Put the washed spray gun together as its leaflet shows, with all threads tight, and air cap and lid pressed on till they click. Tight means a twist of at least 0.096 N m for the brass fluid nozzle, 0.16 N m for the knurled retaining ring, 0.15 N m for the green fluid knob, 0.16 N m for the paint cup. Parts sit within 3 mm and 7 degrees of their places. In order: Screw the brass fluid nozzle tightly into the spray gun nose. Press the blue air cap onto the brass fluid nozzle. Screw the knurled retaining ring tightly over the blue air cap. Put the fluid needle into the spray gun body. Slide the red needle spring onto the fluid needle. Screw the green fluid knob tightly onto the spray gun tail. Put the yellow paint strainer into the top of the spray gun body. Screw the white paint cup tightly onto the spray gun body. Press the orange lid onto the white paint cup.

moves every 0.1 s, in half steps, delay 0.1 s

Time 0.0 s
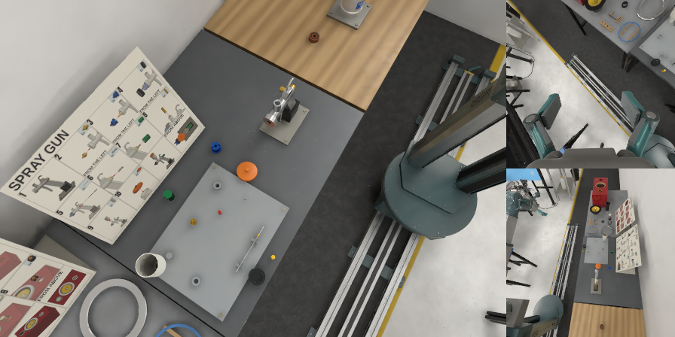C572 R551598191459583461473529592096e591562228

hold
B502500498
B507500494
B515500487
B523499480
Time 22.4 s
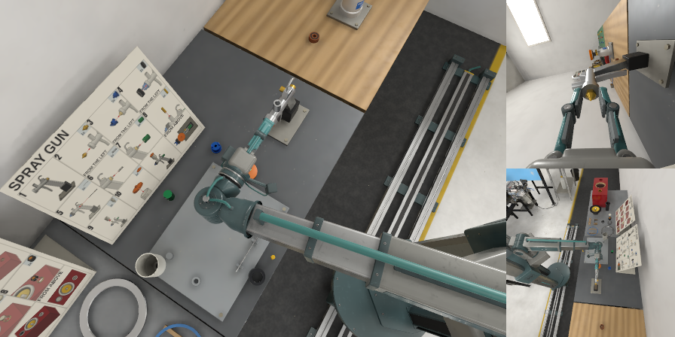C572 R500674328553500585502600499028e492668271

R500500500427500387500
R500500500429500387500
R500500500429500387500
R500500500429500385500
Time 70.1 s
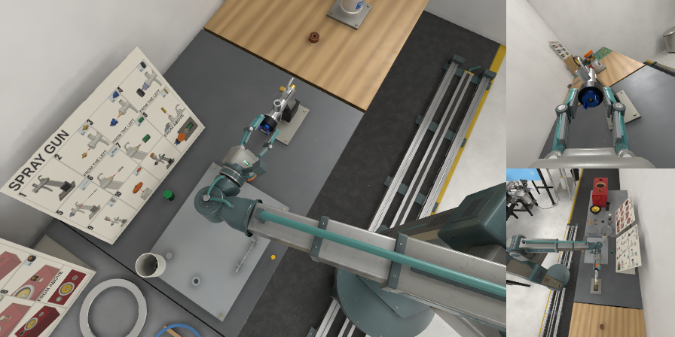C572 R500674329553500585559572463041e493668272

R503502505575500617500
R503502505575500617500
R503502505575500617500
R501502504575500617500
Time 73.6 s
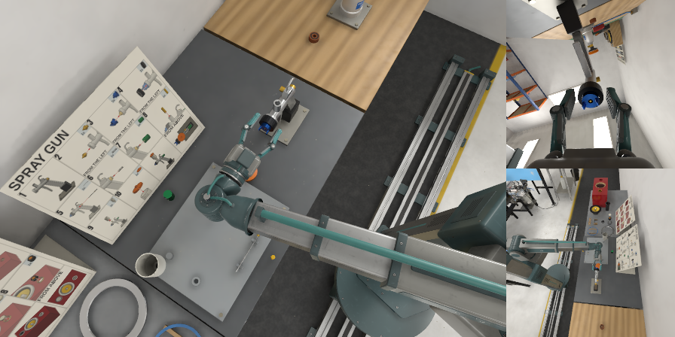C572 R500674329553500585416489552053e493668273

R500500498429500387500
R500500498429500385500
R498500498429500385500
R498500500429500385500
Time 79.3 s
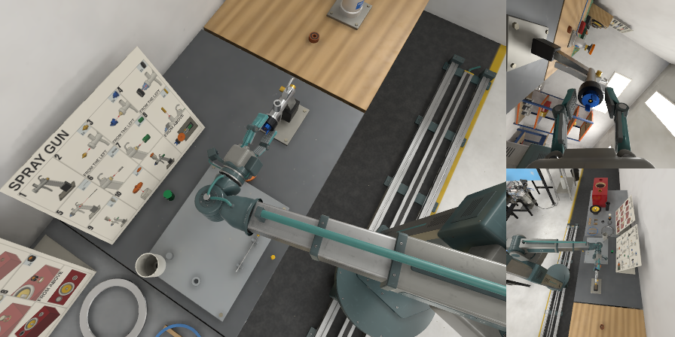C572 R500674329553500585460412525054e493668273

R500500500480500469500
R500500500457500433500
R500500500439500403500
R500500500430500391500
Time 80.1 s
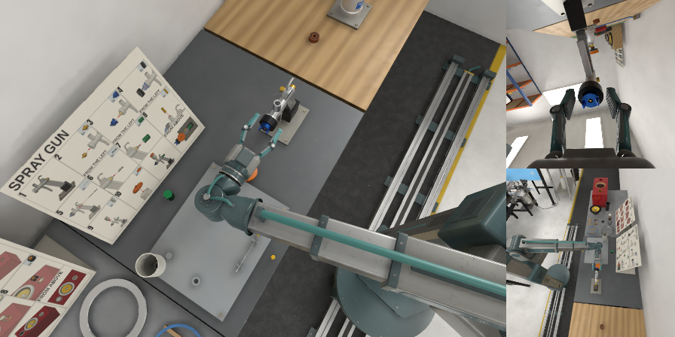C572 R500674329553500585415499553053e493668273

R500500500429500385500
R500500500429500385500
R500500500429500385500
R500500500427500387500
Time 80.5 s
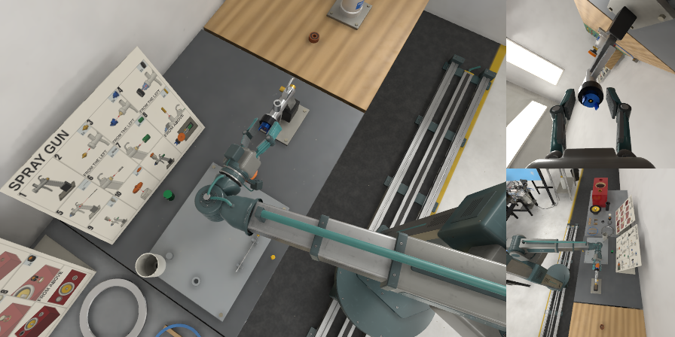C572 R500674329553500585447578533053e493668273

R500500500427500387500
R500500500429500387500
R500500500429500385500
R500500500429500385500
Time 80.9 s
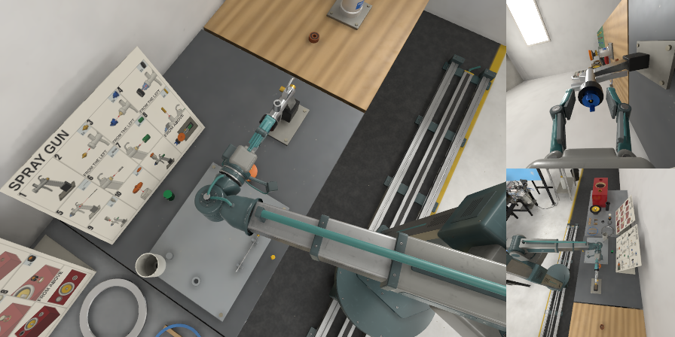C572 R500674329553500585511599493053e493668273

R500500500429500387500
R500500500429500387500
R500500500429500387500
R500500500429500385500
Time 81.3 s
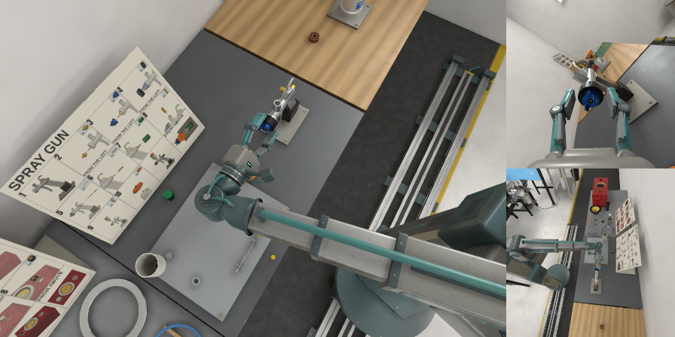C572 R500674329553500585563567461053e493668273

R500500500429500385500
R500500500431500389500
R500500500447500418500
R500500500470500453500
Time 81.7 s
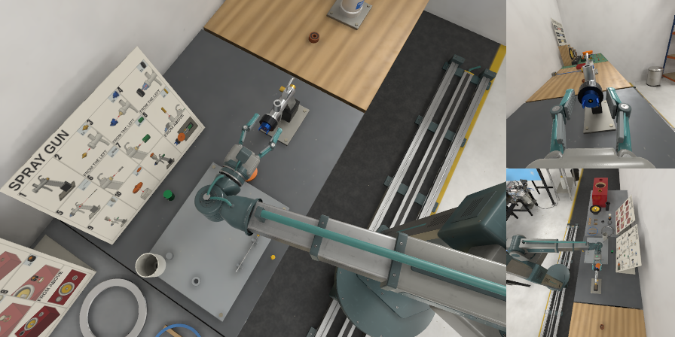C572 R500674329553500585585494447053e493668273

hold
R500500500499500496460
R500500500500500500460
R500500500500500500460
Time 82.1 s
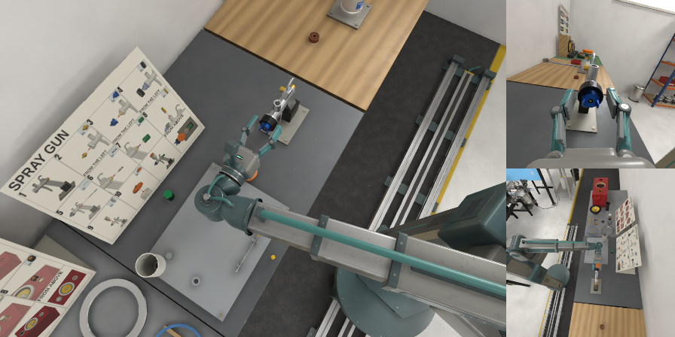C572 R500674329553500585583479448052e493668273

R500500500500500502460
R500500500500500500490
R500500500500500500490
R500500500502500502490
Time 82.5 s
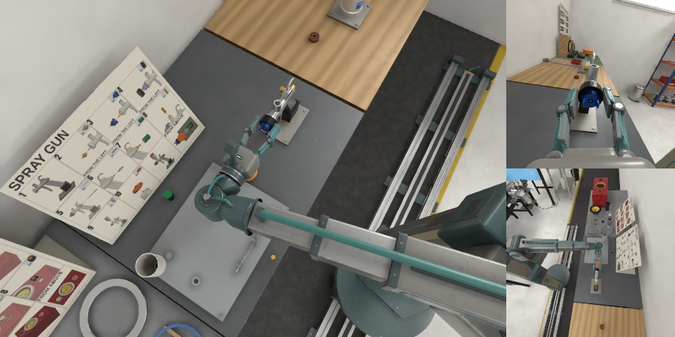C572 R500674329553500585583479448041e493668273

R500500500520500531500
R500500500543500569500
R500500500561500597500
R500500500570500609500
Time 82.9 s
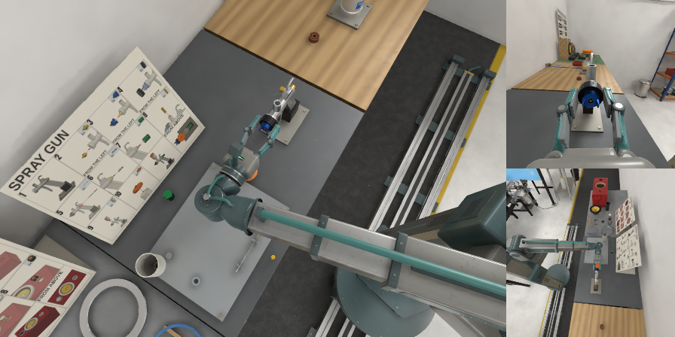C572 R500674329553500585585507447041e493668273

R500500500571500613500
R500500500571500613500
R500500500571500613500
R500500500571500613500
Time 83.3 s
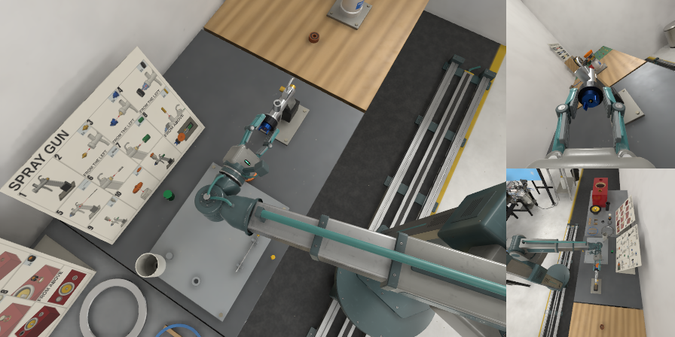C572 R500674329553500585555576465041e493668273

R500500500573500615500
R500500500573500615500
R500500500573500615500
R500500500571502613500
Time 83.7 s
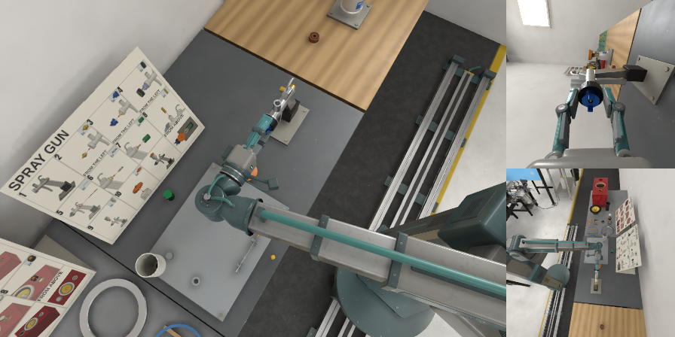C572 R500674329552501585491599505041e493668272

R500500500571502613500
R500500500571502613500
R500500500573502613500
R500500500573502613500
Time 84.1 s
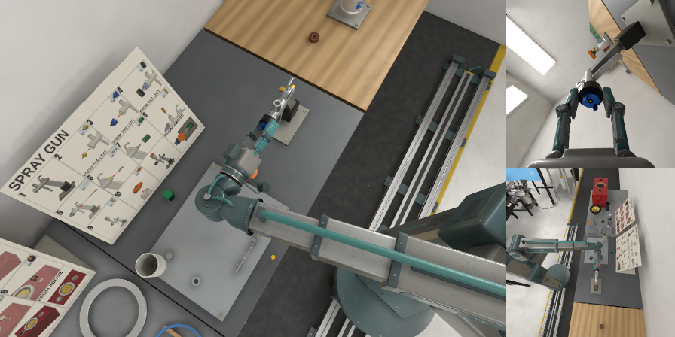C572 R500674329552501585428554544041e493668273

R500500500573502613500
R500500500571502615500
R500500500571502615500
R500500500571502615500
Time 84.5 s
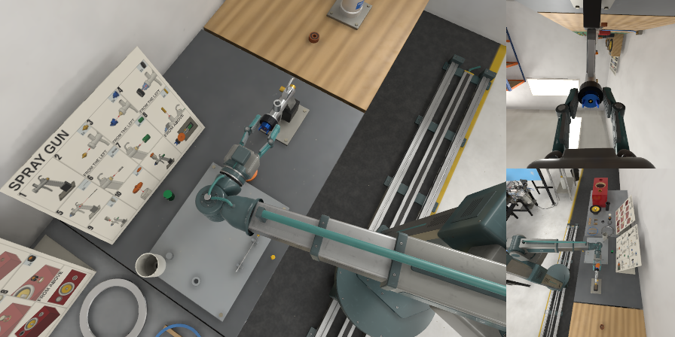C572 R500674329552500585416486552041e493668272

R500500500571502615500
R500500500569502611500
R500500500551502584500
R500500500528502546500
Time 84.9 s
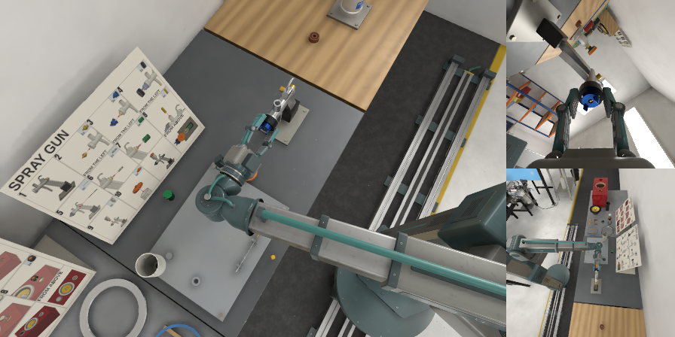C572 R500674330552500585449420531041e493668273

hold
hold
R500500500500500502500
hold
hold
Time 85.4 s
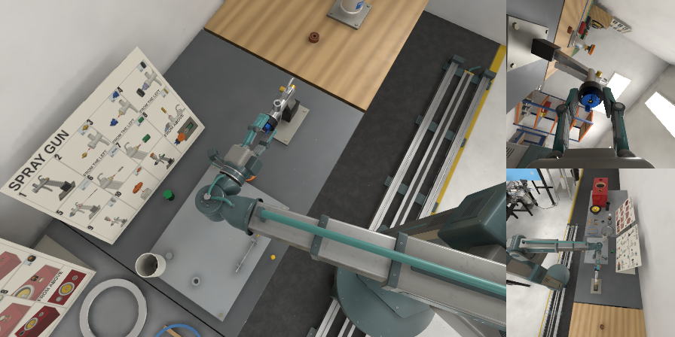C572 R500674330553500585460412525041e493668273

R500500500500500500515
R500500500500500500512
hold
hold
hold
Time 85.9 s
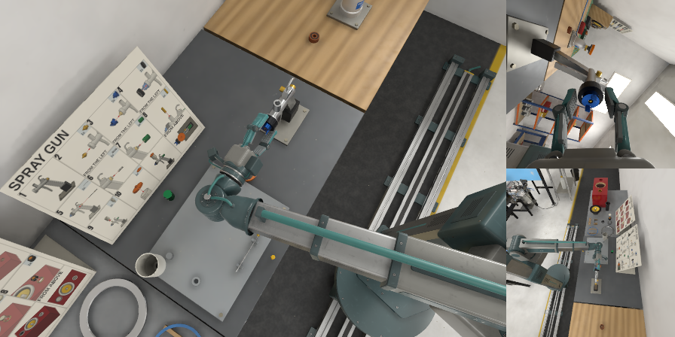C572 R500674330553500585460412524053e493668273

hold
R500500500498500498500
R500500500480500469500
R500500500457500433500
R500500500439500403500
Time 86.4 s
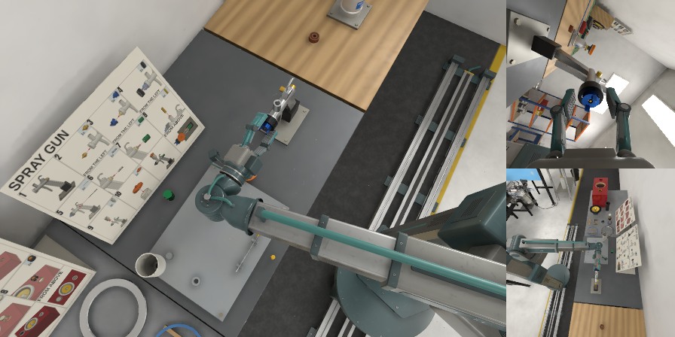C572 R500674330553500585447422533053e493668273

R500500500432500392500
R500500500429500387500
R500500500429500385500
R500500500429500385500
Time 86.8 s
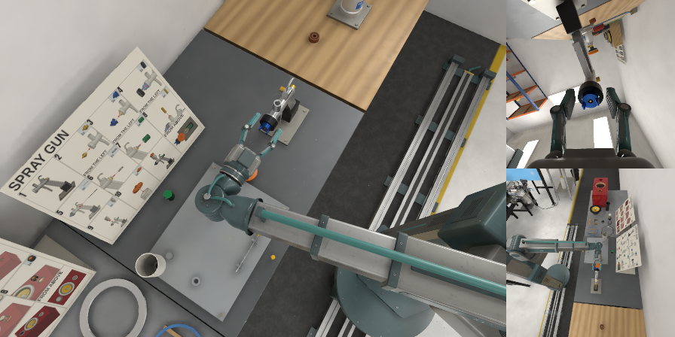C572 R500674330553500585416489552053e493668273

R500500500429500385500
R500500500429500387500
R500500500429500387500
R500500500429500387500
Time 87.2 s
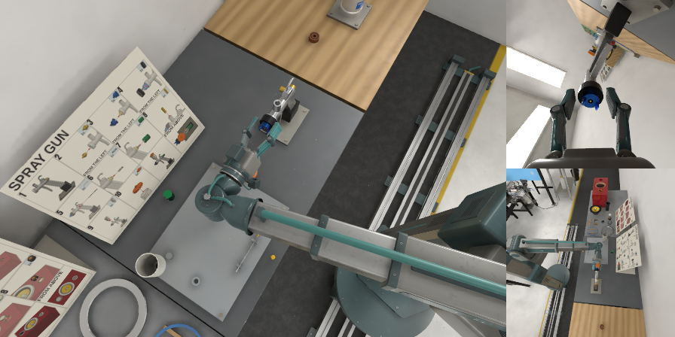C572 R500674330553500585435564540053e493668273

R500500500429500385500
R500500500429500385500
R500500500429500385500
R500500500429500387500
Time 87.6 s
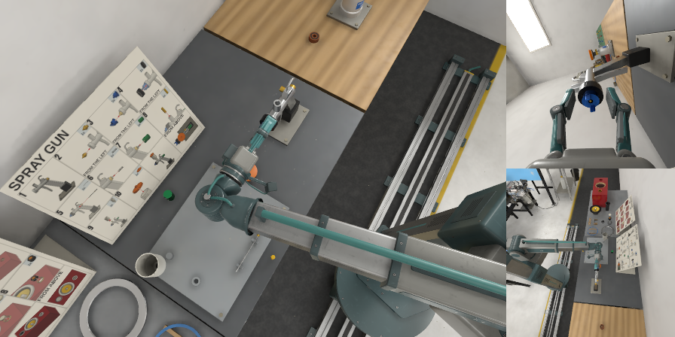C572 R500674330553500585494600504053e493668273

R500500500429500387500
R500500500429500387500
R500500500429500385500
R500500500429500385500
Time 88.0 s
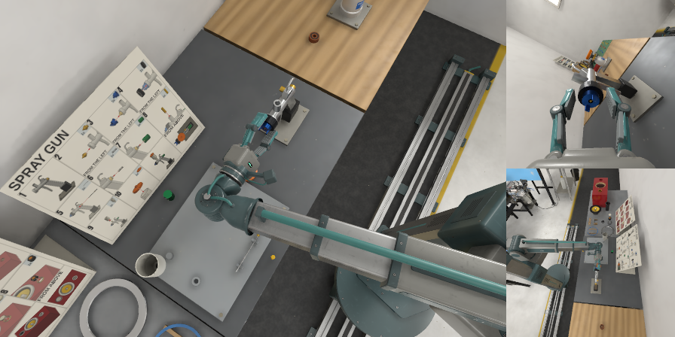C572 R500674330553500585557574465053e493668273

R500500500429500385500
R500500500429500387500
R500500500431500389500
R500500500447500416500
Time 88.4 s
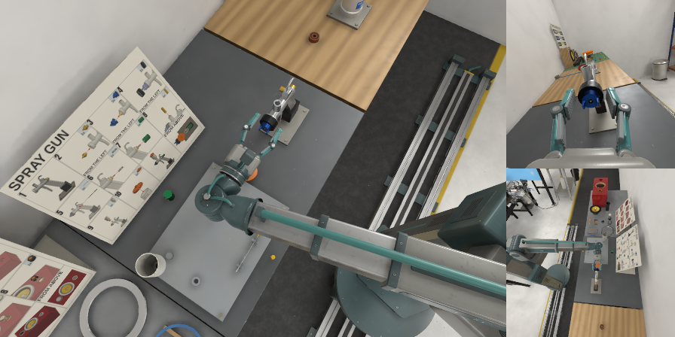C572 R500674330553500585585503447053e493668273

hold
hold
R500500500499500496460
R500500500500500500460
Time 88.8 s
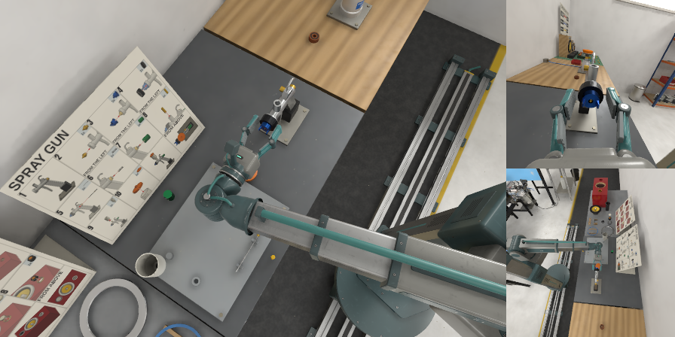C572 R500674330553500585583479448053e493668273

R500500500500500500460
R500500500500500500460
R500500500500500500490
R500500500500500500490
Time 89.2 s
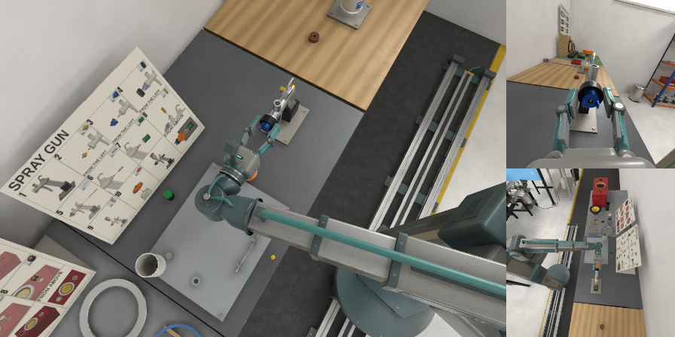C572 R500674329553500585583479448041e493668273

R500500500502500502490
R500500500518500531500
R500500500541500568500
R502500500561500597500
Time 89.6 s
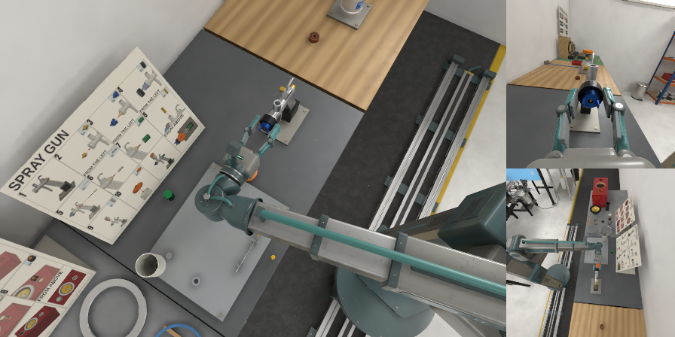C572 R500674329553500585585498447041e493668273

R502500500568500608500
R502500500569500611500
R500500500571500613500
R500500500571500613500
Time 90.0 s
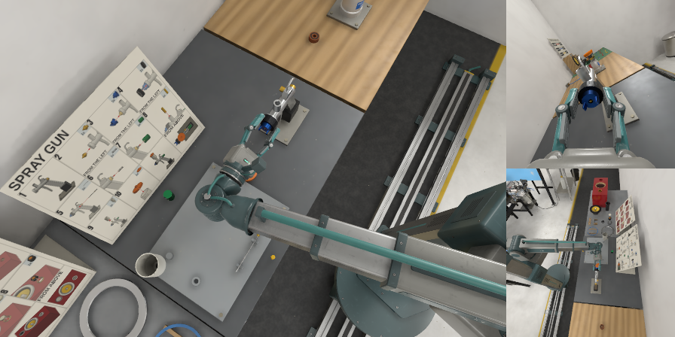C572 R500674330553500585562568461041e493668273

R500500500571500613500
R500500500571500613500
R502500500571500613500
R502500500571500613500
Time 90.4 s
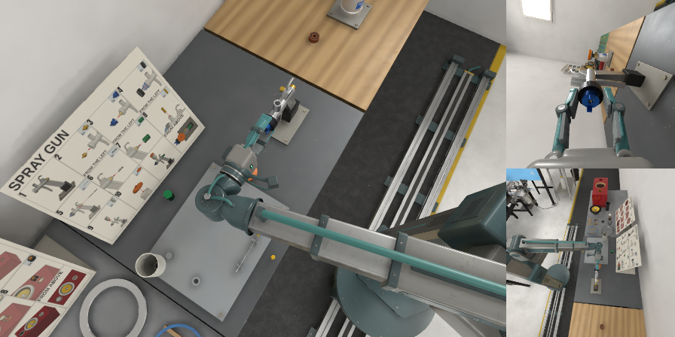C572 R501674330552500585501600499041e493668273

R500500500571502613500
R500500500571502613500
R500500500571502613500
R502500500571500613500
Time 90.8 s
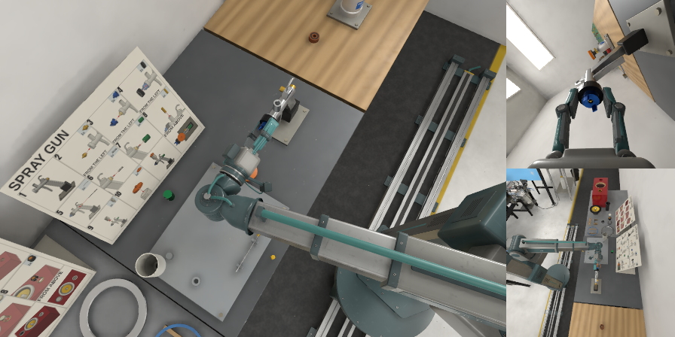C572 R501674330553501585440571537041e493668273

R502500500571500613500
R500500500571502613500
R500500500571502613500
R500500500565502602500
